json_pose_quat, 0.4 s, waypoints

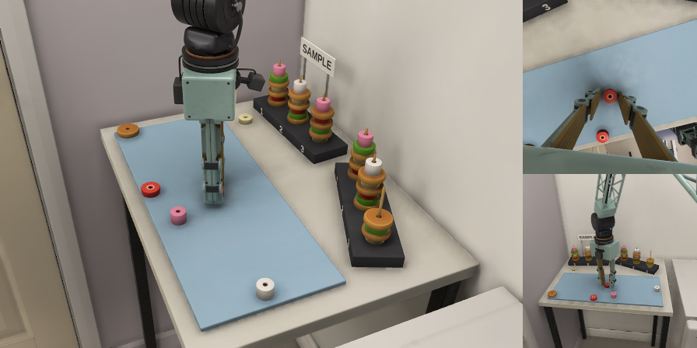R 486 -645 37, 0 0 -100, -91 43 1, 46. Camera -300 -356 659, 73 -36 -58, -42 -91 2
{"arm": {"position": [0.486, -0.645, 0.037], "rotation": [0.001, 0.536, -0.844, -0.003], "gripper": 0.046}}

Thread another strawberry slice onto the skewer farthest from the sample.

{"arm": {"position": [0.486, -0.644, 0.038], "rotation": [0.001, 0.536, -0.844, 0.002], "gripper": 0.034}}
